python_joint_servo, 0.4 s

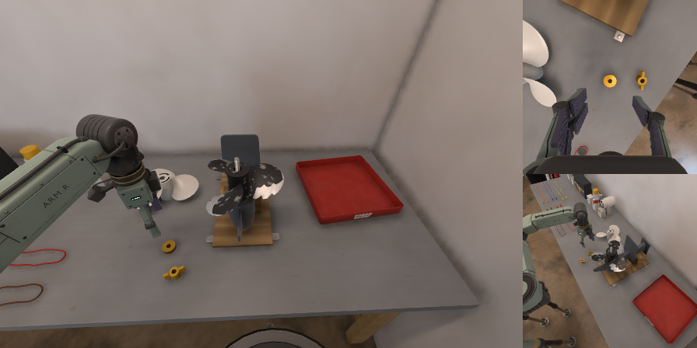R joints -104 99 79 110 -102 -97 47, 533 337 144, 0 0 -100, -82 -57 -1, 74. Torso joints 618. Base. Head 9 41. Camera 239 13 596, 74 12 -66, 16 -99 0
arm.servo_j([-1.814, 1.721, 1.379, 1.928, -1.776, -1.692, 0.827])
arm.gripper.move(0.074)
torso.move(0.618)
base.move(0.000, 0.000, 0.000)
head.move(0.157, 0.721)

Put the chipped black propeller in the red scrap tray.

arm.servo_j([-1.765, 1.863, 1.226, 1.813, -1.947, -1.818, 0.822])
head.move(0.155, 0.721)
